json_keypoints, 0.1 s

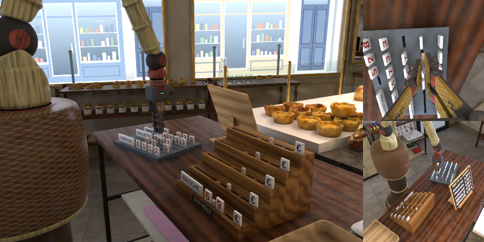R 540 59 116, 1 0 -100, -99 -13 -1, 5. Base. Camera -115 -1021 473, 56 79 -25, 81 -58 -2
{"arm": {"points": [538.4, 58.4, 235.5, 552.0, 60.3, 115.7, 527.1, 57.1, 115.4]}, "base": [0.0, 0.0, 0.000]}

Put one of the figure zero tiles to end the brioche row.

{"arm": {"points": [527.7, 17.5, 246.1, 538.8, 18.7, 126.2, 518.9, 16.5, 126.0]}, "base": [0.2, -0.1, 0.000]}
